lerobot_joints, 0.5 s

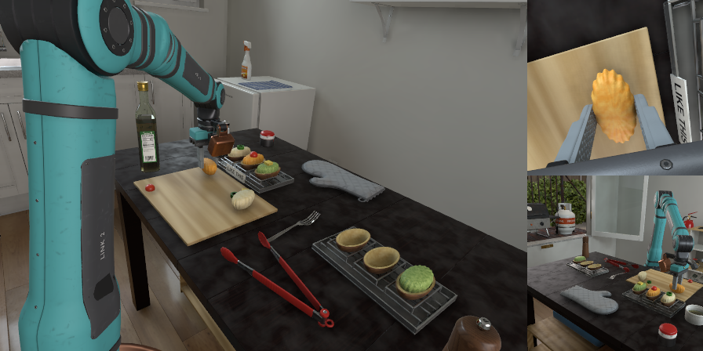R joints -51 8 106 0 66 134, 467 508 51, 0 0 -100, 99 13 0, 42. Camera 140 -382 474, 47 77 -44, 87 -49 8
{"j1.pos": -51.3, "j2.pos": 8.2, "j3.pos": 106.1, "j4.pos": 0.1, "j5.pos": 65.6, "j6.pos": 134.0, "grip.pos": 38}

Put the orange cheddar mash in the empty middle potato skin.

{"j1.pos": -46.4, "j2.pos": 3.1, "j3.pos": 104.4, "j4.pos": -0.2, "j5.pos": 72.2, "j6.pos": 119.6, "grip.pos": 35}
